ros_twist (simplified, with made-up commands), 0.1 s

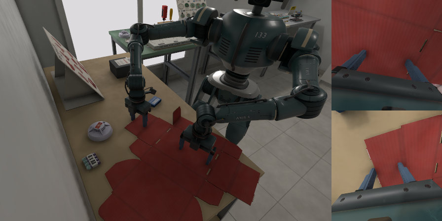R 501 -259 14, 0 4 -100, 1 100 4, 61. L 509 37 15, 0 0 -100, -1 100 0, 110. Base. Camera 964 147 620, -65 -38 -66, -56 83 8

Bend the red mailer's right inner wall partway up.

right_twist: {linear: {x: 0.000, y: 0.002, z: 0.039}, angular: {x: 0.00, y: 0.00, z: 0.00}}
right_gripper: {position: 0.060}
left_twist: {linear: {x: 0.000, y: 0.000, z: 0.000}, angular: {x: 0.00, y: 0.00, z: 0.00}}
left_gripper: {position: 0.110}
cmd_vel: {linear: {x: 0.000, y: 0.000}, angular: {z: 0.00}}
